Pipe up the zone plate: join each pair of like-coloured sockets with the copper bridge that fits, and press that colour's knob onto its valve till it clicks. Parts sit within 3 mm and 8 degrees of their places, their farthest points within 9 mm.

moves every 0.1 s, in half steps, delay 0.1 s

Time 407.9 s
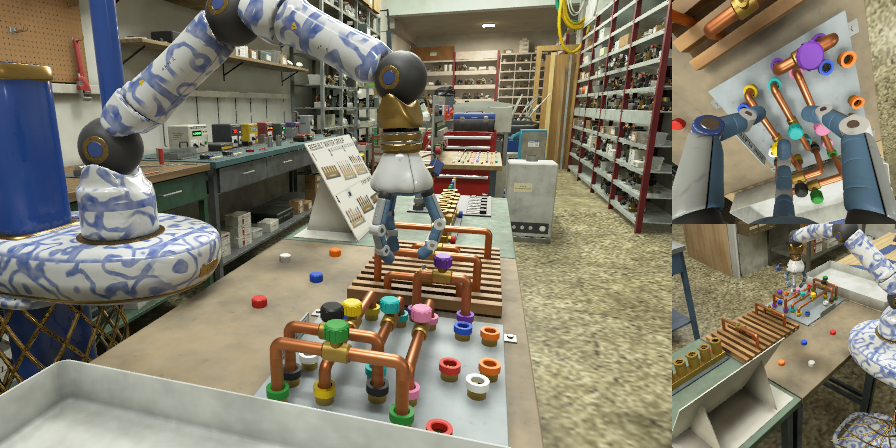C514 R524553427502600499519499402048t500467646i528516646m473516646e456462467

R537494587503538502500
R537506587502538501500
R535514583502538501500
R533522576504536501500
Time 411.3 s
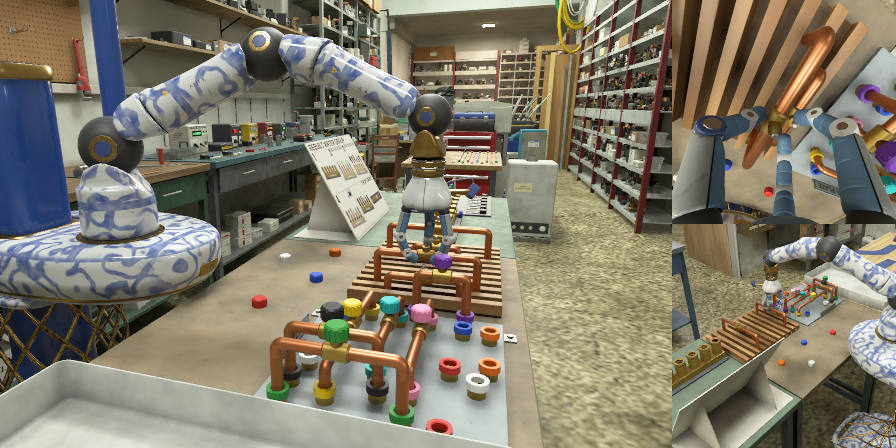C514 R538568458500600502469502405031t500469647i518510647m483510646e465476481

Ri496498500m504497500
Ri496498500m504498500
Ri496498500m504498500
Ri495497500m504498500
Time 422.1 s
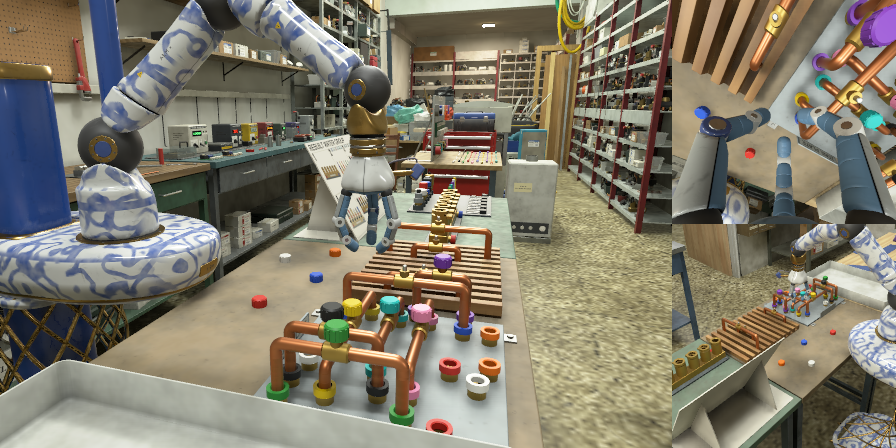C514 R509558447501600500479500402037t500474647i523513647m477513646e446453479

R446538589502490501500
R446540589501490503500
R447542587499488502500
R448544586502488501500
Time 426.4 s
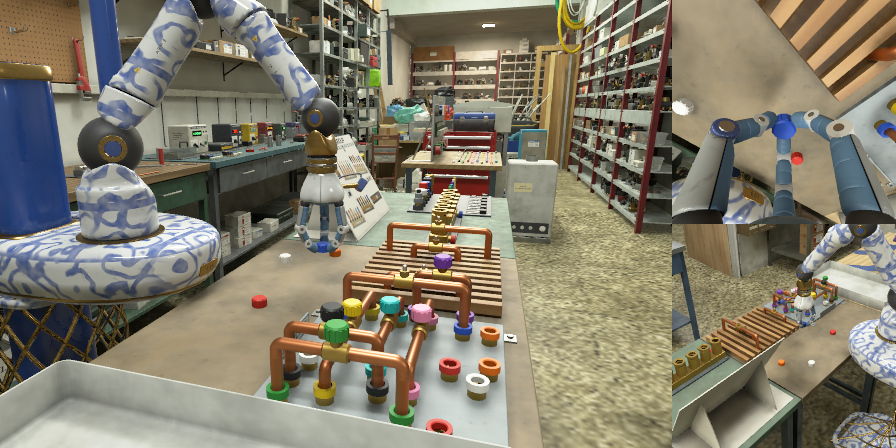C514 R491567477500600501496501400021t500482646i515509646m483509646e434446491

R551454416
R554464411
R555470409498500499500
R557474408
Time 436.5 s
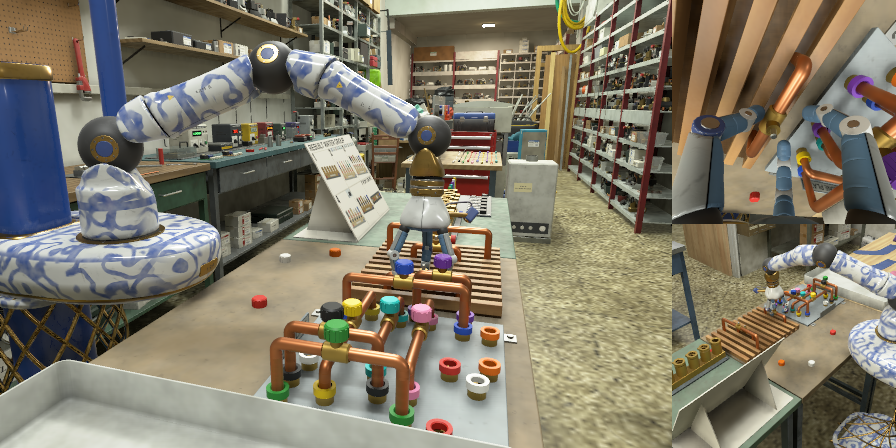C514 R536577451496599487470487406050t500467647i528516647m472516647e467481485

Ri497498500m503499500
Ri495497500m504498500
Rm504497500
Ri495497500m504497500
Ri495497500m504497500
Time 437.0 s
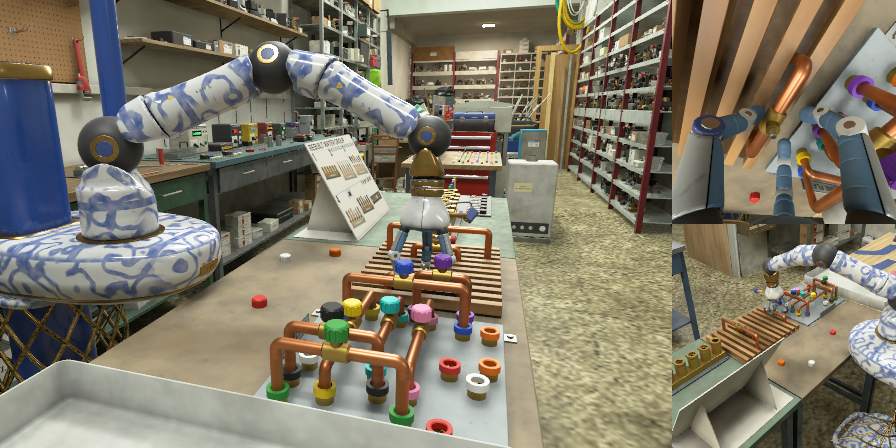C514 R536577451496599487470487406044t500467647i524514647m475514647e467481485

Ri495497500m505498500
Ri495497500m505498500
Ri495497500m505498500
Ri495497500m504497500
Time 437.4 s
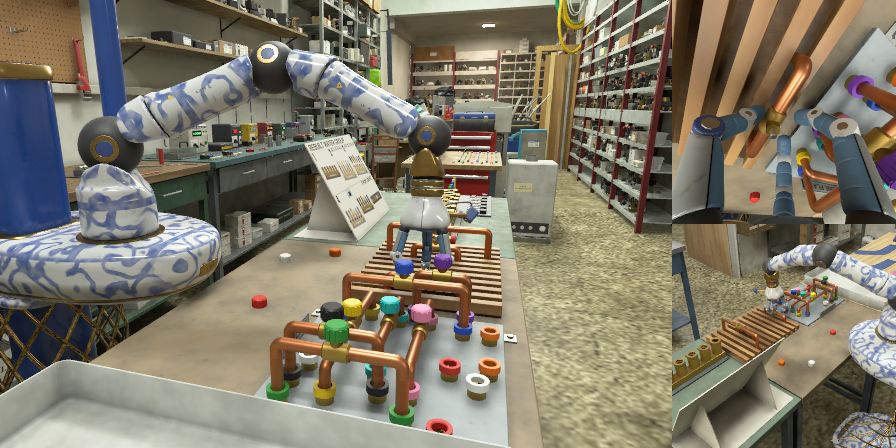C514 R536577451496599487470487406036t500467647i518511647m480512647e467481485

Ri495497500m504497500
Ri495497500m505497500
Ri495497500m505497500
Ri495497500m505497500
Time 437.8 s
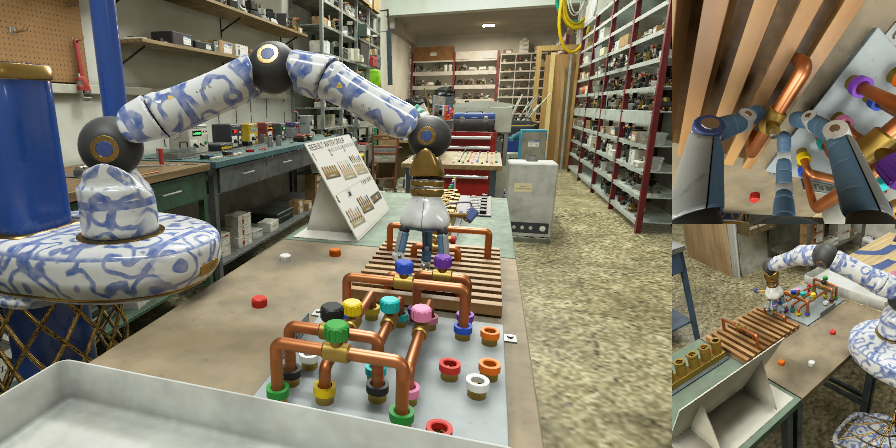C514 R536577451496599487470487406028t500467647i513507647m485508647e467481485

Ri495497500m505497500
Ri494497500m505497500
Ri495497499m505497499
Rm505497499
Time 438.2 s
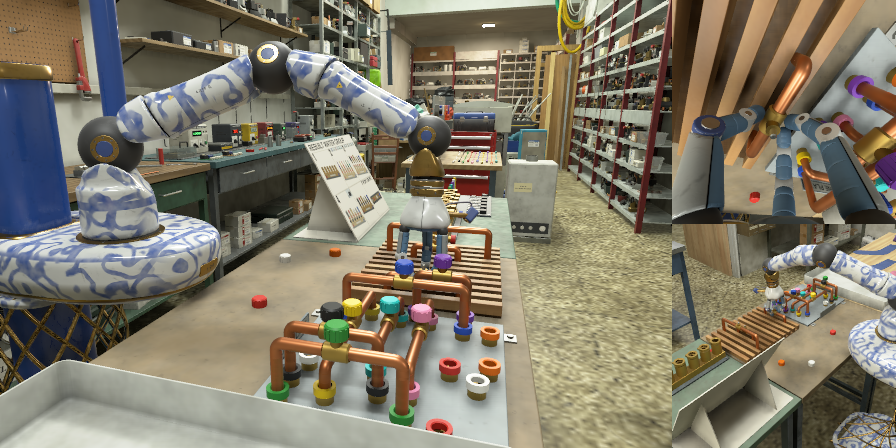C514 R536577451496599487470487406019t500467647i507504647m491505647e467481485

Rt500507498i492495495m508496495
Rt500516495i482490487m517491488
Rt500523491i474486478m524487480
Rt500522491i474486478m524487480
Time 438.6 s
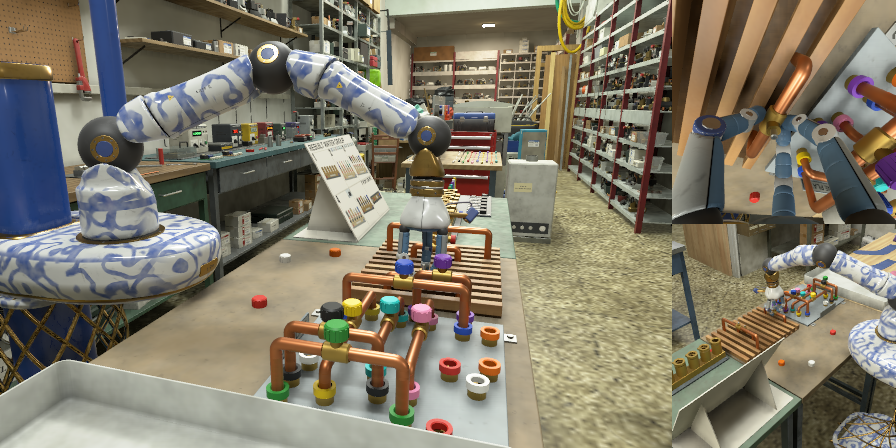C514 R536577451496599487470487406013t500469647i505502647m494502646e467481485

Rt500522491i474486478m524487480
R499498497m524487481
hold
hold
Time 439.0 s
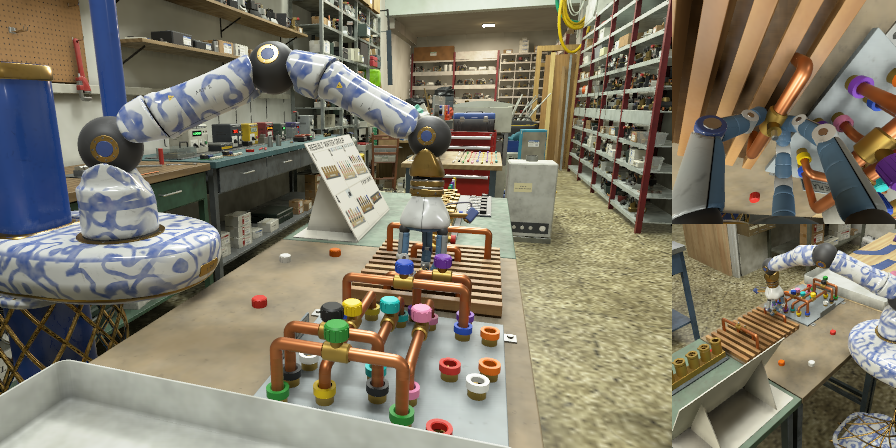C514 R536577451496599487470487406011t500470646i505502646m494502645e467481485

R498488499
R498474499
R498458499
R498444499
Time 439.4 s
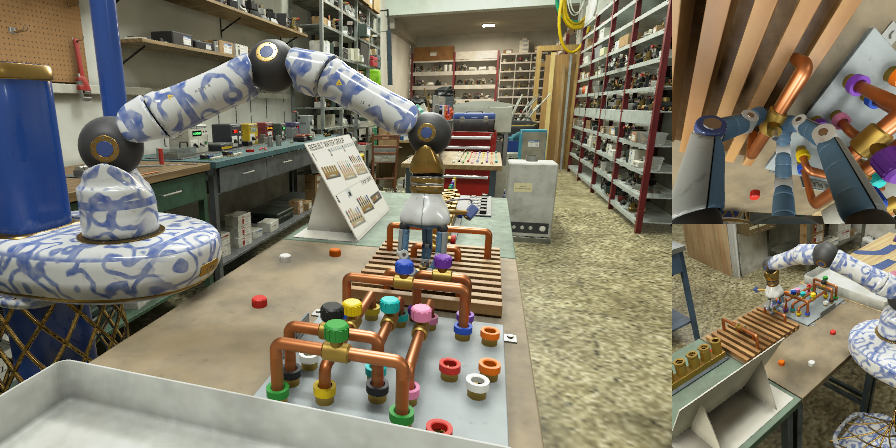C514 R536573451496599487470487406011t500470646i505502646m494502645e466479484

R499426497
R500408493499496502500
R497406476499486502500
R497414459497476501500
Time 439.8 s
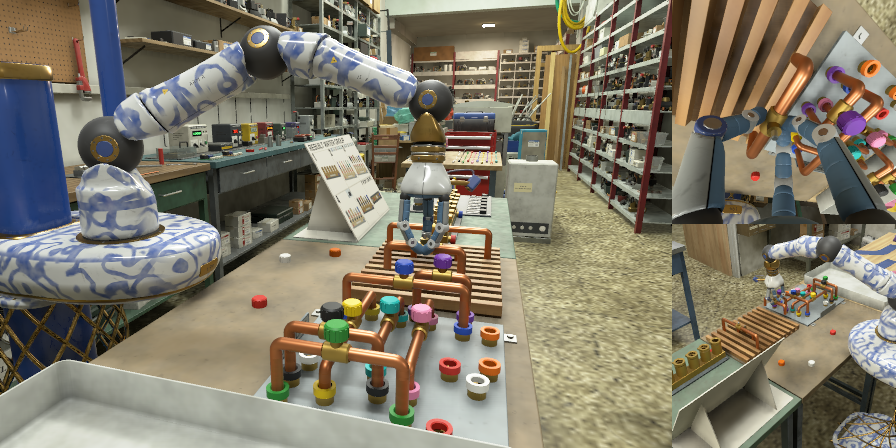C514 R536557450496599487472486405011t500470646i504502646m494502645e462472483

R498434447497470501500
R497452442499466502500
R496468436499464502500
R497478434498462499500
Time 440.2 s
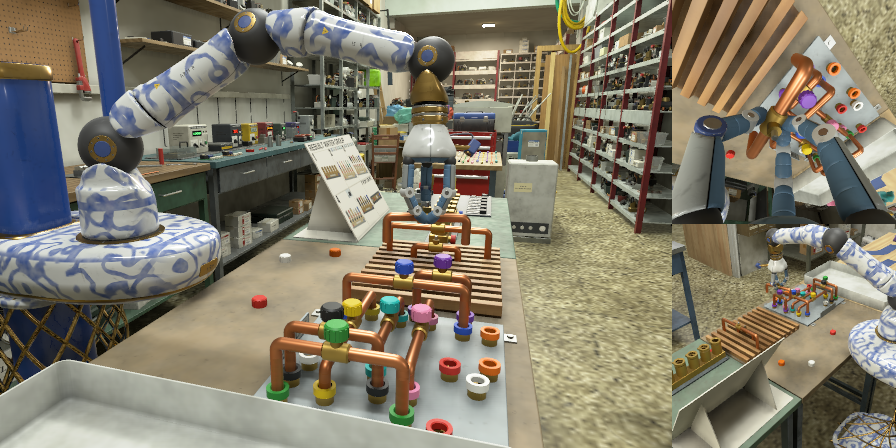C514 R535544440499599485492485401011t500470646i504502646m494502645e460468478

R497484434498462499500
R497488434497462501500
R498492433497462501500
R497492434498462499500
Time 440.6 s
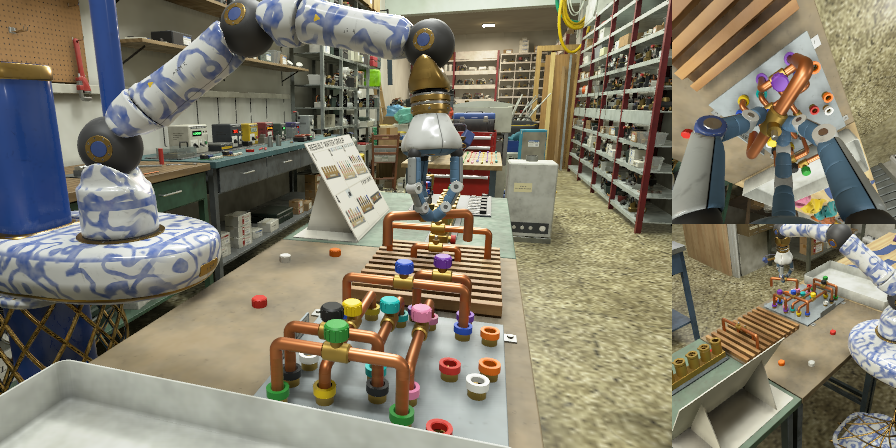C514 R535541424504599484523484404011t500470646i504502646m494502645e459466467

R495490433498462499500
R497490434497462498500
R497492434497462498500
R497492434498462499500e498510460
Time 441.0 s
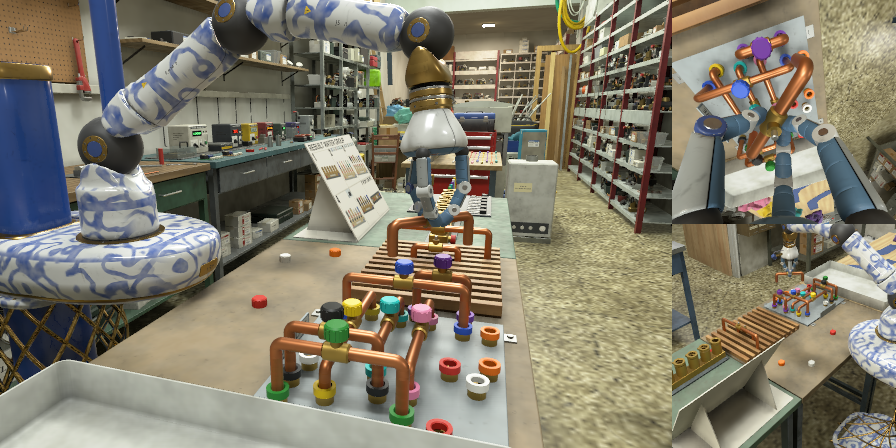C514 R534539411508598484546482413011t500470646i504502646m494502645e458466461

R497494434498462499500
R497498434498462499500
R495504433498462499500
R496514432498462499500
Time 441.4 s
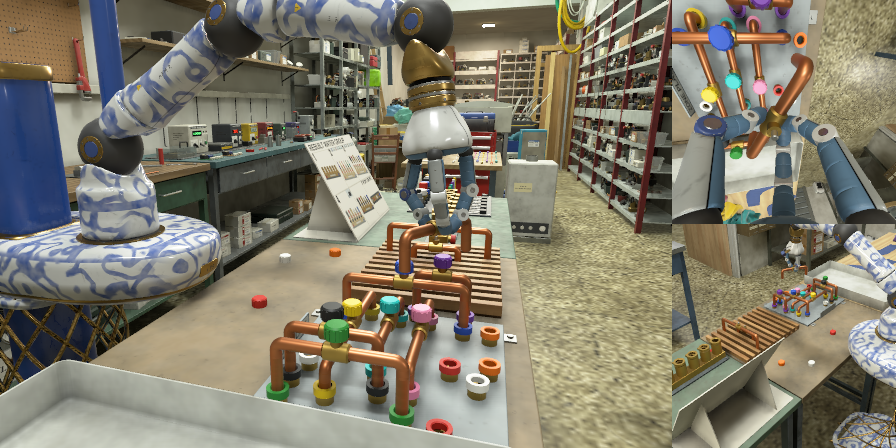C514 R533539396514598487571481432011t500470646i504502646m494502645e457469448

R498528436498462499500
R498540440498464499500
R497562444498468499500
R498580447499472497500
